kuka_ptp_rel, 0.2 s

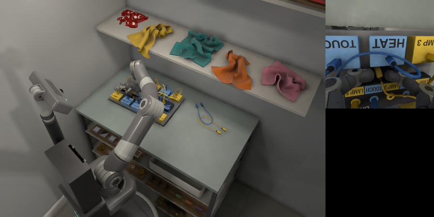R joints 5 48 66 85 -59 82 -64, 535 398 30, -6 18 -98, -21 96 19, 19, tips 0 -23 158, 30 126 155, 0 20 160, -30 125 157. Torso joints 533. Base. Camera -233 -691 1381, 46 48 -74, 73 -69 0

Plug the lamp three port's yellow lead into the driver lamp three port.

PTP_REL {A1 -0.35, A2 0.28, A3 -0.24, A4 -0.39, A5 -0.07, A6 0.60, A7 -0.71}
GRIP(19.4)
